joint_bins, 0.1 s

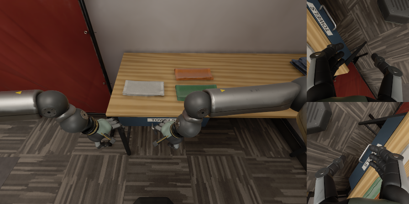R joints 83 33 -98 130 -71 -31 144, 423 -52 865, 29 23 -93, 74 57 37, 58, tips 0 -39 145, 23 37 147, 0 37 147, -23 37 147. L joints 98 60 -116 134 -53 -20 118, 426 186 871, 26 -25 -93, -74 57 -36, 69, tips 0 44 145, 23 -43 147, 0 -43 147, -23 -43 147. Torso joints 718. Base. Head 0 49. Camera 132 1 1442, 66 0 -75, 0 -100 0

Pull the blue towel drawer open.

130 126 124 129 130 124 117 120 128 128 128 128 128 128 128 128 128 128 128 128 129 126 127 126 127 130 114 142 128 128 128 128 128 128 128 128 128 128 128 128 129 128 128 128 128 128
